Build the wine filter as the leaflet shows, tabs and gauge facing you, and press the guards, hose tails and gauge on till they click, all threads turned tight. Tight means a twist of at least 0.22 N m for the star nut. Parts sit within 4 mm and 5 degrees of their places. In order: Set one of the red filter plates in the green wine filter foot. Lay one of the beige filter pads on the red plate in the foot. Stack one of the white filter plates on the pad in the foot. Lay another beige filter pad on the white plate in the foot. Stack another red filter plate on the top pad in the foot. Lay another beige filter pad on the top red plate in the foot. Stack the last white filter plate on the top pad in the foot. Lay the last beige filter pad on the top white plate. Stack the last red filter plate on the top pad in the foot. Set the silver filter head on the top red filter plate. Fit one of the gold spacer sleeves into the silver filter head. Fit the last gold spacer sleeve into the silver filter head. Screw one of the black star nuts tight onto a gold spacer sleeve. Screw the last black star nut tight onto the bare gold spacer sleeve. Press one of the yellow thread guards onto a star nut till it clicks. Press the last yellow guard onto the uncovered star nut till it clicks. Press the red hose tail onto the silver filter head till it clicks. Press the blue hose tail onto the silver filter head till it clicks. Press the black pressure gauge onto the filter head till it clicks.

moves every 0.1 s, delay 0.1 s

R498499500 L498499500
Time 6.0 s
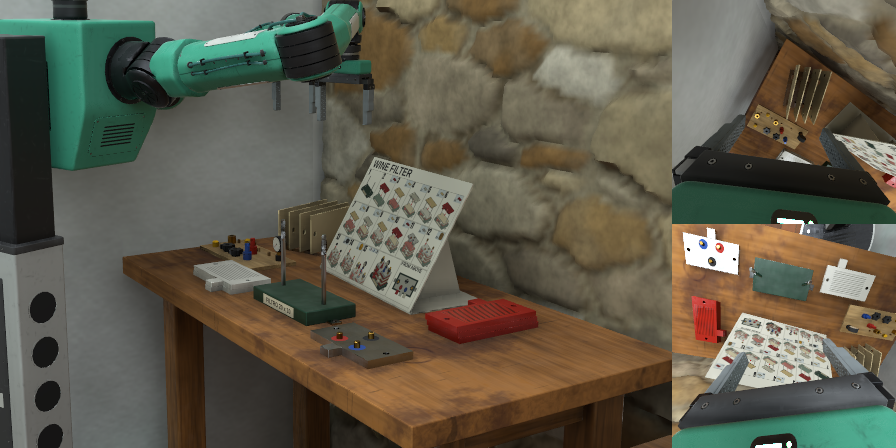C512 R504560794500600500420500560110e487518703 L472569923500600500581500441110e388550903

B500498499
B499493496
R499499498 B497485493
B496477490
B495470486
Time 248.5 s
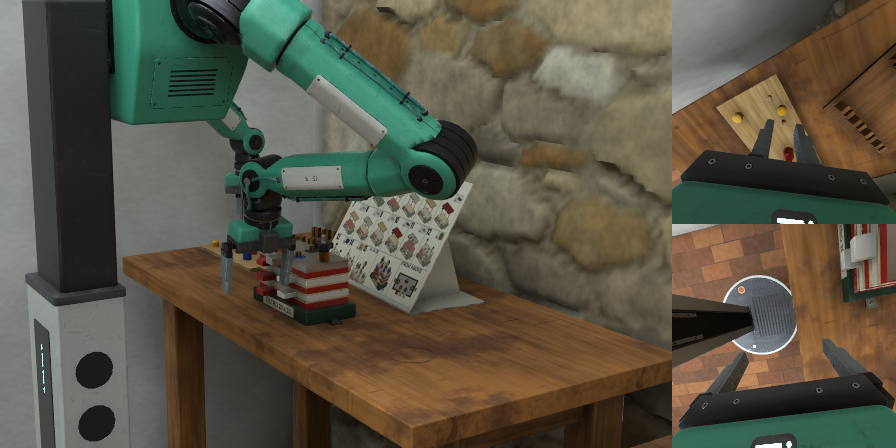C512 R465629709490598514585501553110e540558644 L442642903500600500600500495030e391523855

L499505502
L499501499500500500500
hold
L500499498
hold
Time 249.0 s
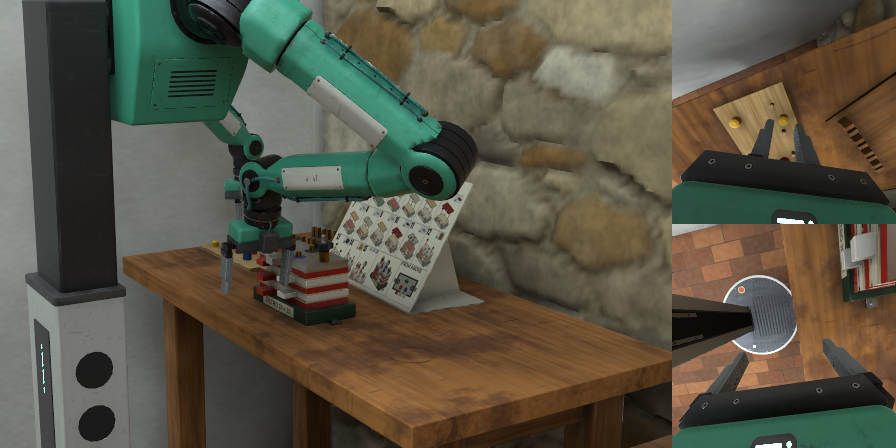C512 R465628709490598514585501553110e540558644 L441645905500600500600500502030e394526854

hold
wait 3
L500497498
hold
hold
hold
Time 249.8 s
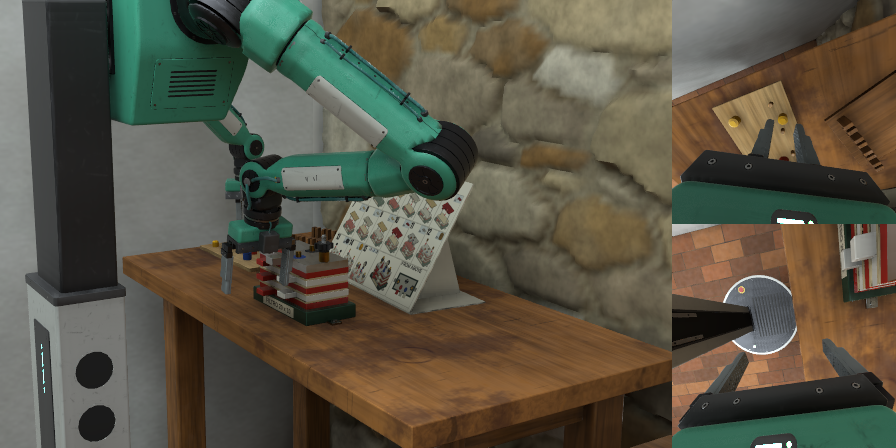C512 R465629709490598514585501553110e540558644 L441645905500600500600500502030e394526855

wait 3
L499501498
L499505497
L499510497501499500500
L499514497
L499515498
L500513498500500499500
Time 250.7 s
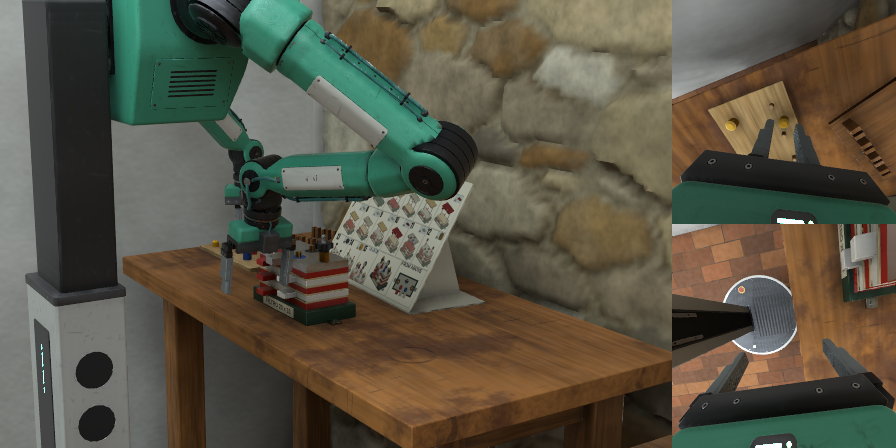C512 R465629709490598514585501553110e540558644 L441649904500600500600500503030e396529854

L499508499
L500503499
L500500498
hold
L499498499
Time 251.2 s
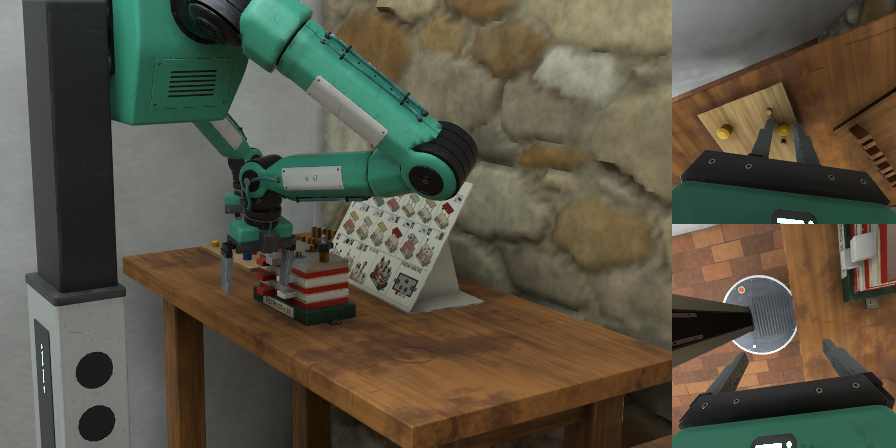C512 R465629709490598514585501553110e540558644 L441654904501600500600499503030e398533852

L499498499500500500470
hold
hold
L500498499
hold
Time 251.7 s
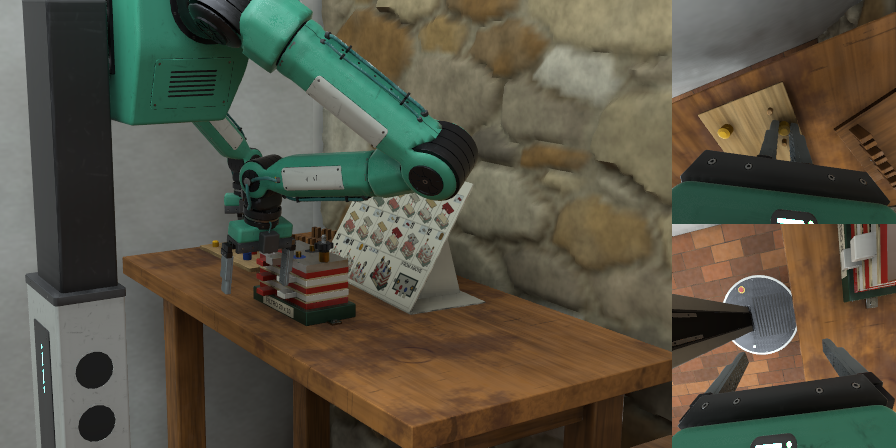C512 R465629709490598514585501553110e540558644 L441654904500600500600500503016e398533852

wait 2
L500492498
L500484498
L500473495500501500500e490477508
L502466488500503500500
L505464476500506500500
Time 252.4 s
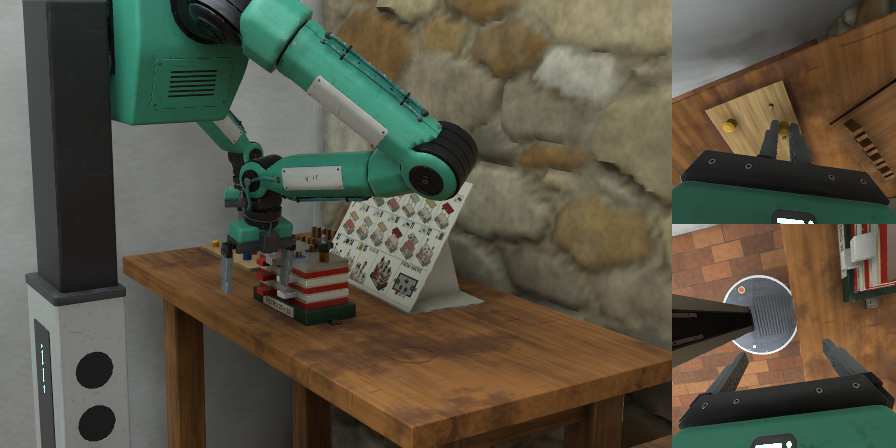C512 R465629709490598514585501553110e540558644 L441648903500600500600500502016e394528854

L508467464500509500500
L511472454500511500500
L513477449499512501500
L514481447499513501500e492485501
L514482446500514500500e496488501
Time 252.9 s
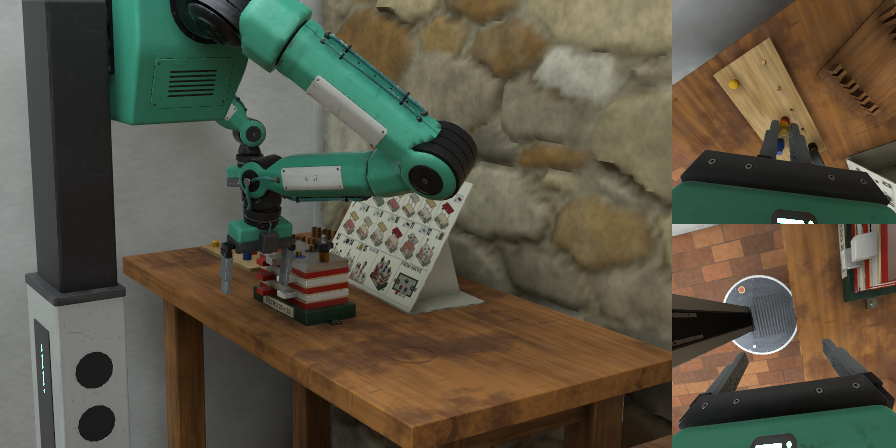C512 R465629709490598514585501553110e540558644 L446632884500600501599500486016e383513857

L513482446500514500500e498490501
L513482446499514500500e501494501
L513483446499514500500e505497501
L513482446500514500500e507497501
L514482446500513500500e512496502
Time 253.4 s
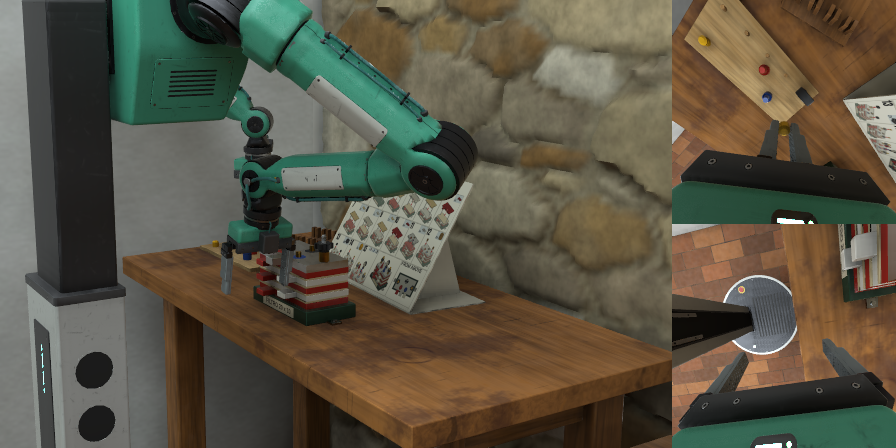C512 R465629709490598514585501553110e540558644 L453623856501600500592500460016e381508857

L514482446500513501500
L514482446500514501500
L514482446499514500500
L513483446499514500500
L513483446500514500500e534499500
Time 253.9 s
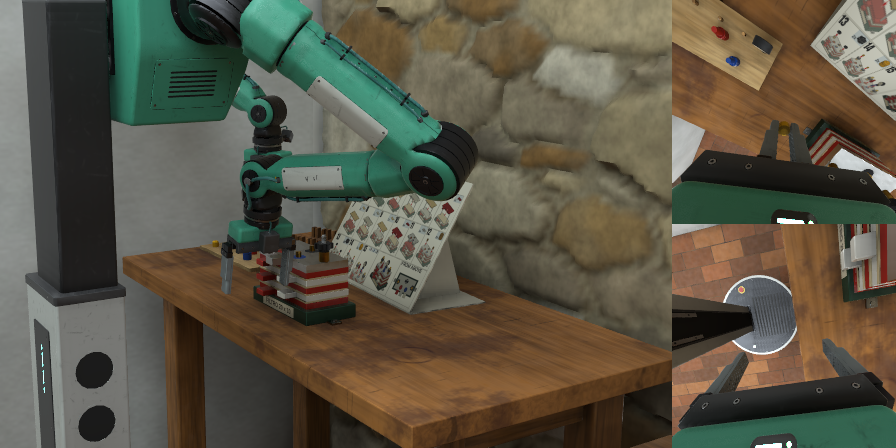C512 R465628709490598514585501553110e540558644 L461613827500600500579500438016e389507858

L513482446500513500500
L514482447500513500500
L513485448500513500500
L511487453500512500500e542503493
L508493465499509500500e534501493
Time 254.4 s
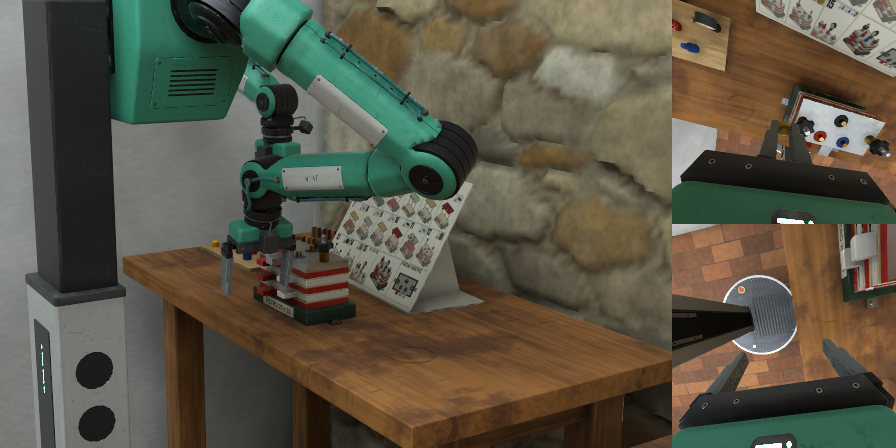C512 R465629709490598514585501553110e540558644 L468605799500600501561500421016e408508857

L505498478499506500500
L502502489
L499503496500501500500
hold
hold
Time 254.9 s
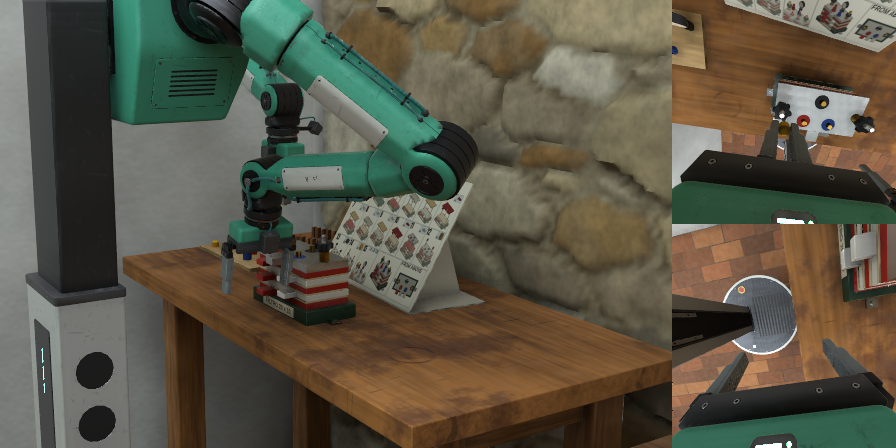C512 R465629709490598514585501553110e540558644 L471604788500600500553500415016e419509855

hold
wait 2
L500500500
hold
L499500499
hold
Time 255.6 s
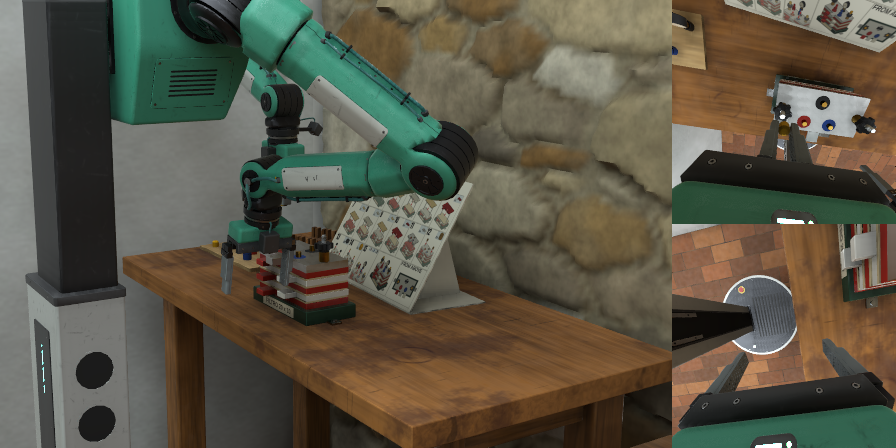C512 R465629709490598514585501553110e540558644 L471604789500600500553500415016e419510855

hold
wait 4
L498504499502500497500
L496508499504500493500
L494511498506500490500
L494512498506500490500
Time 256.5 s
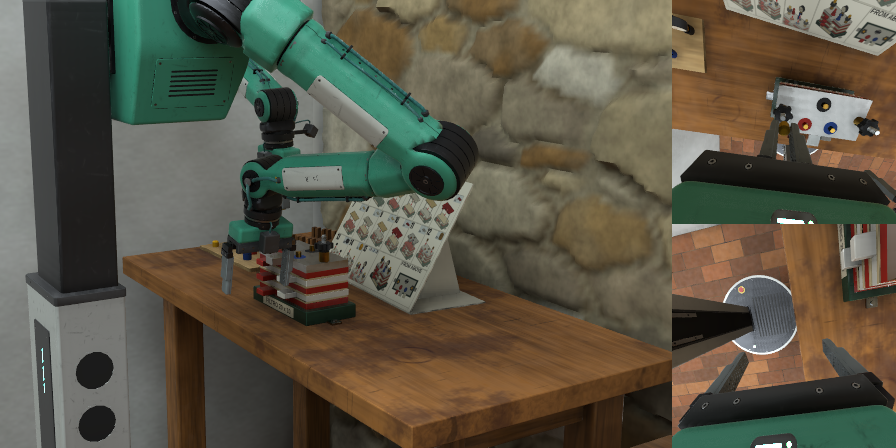C512 R465629709490598514585501553110e540558644 L470607789507600504553500415016e418511855

L498511499504500493500
L502509501
L503507501
L503506501500500501500
L502504500498500504500e508496499
